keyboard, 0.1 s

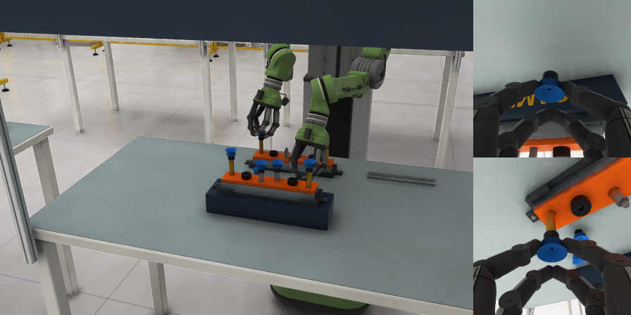R 52 609 1497, -31 91 -29, 66 -1 -75, 20, tips 18 -18 144, 18 18 145, -18 5 146, -18 -4 146. L 171 650 1260, -26 88 -39, 83 0 -56, 20, tips 18 15 145, 18 -21 146, -18 -5 145, -18 4 145. Base. Camera 726, -1 42 91, 100 3 0

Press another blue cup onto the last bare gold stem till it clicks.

R> a1 f2 x15 L> x15
